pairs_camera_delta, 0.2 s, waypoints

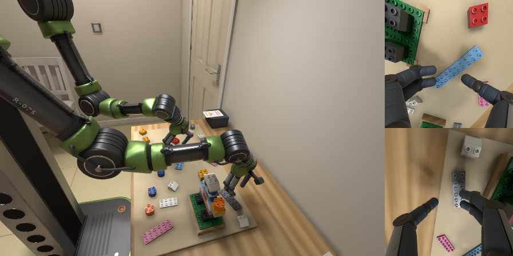R 168 221 653, -4 84 55, -85 26 -47, 40, tips 0 -29 146, 12 28 147, -12 28 147. L -68 91 823, -10 84 54, 84 -22 50, 41, tips 0 30 129, 12 -29 130, -12 -29 130. Base. Camera 601, 5 -84 -55

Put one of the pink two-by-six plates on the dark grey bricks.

R: position x=+0 y=+0 z=+0 grip=-1 thumb thumb_x=+0 thumb_y=+1 thumb_z=+0 index index_x=+0 index_y=+0 index_z=+0 middle middle_x=+0 middle_y=+0 middle_z=+0 | L: position x=+69 y=+17 z=+0 rotation rx=+1.0 ry=-7.9 rz=-5.3 grip=+1 thumb thumb_x=+0 thumb_y=+0 thumb_z=+0 index index_x=+0 index_y=+1 index_z=+0 middle middle_x=+0 middle_y=+0 middle_z=-1 | base forward=+0 left=+0 turn_left=+0.0
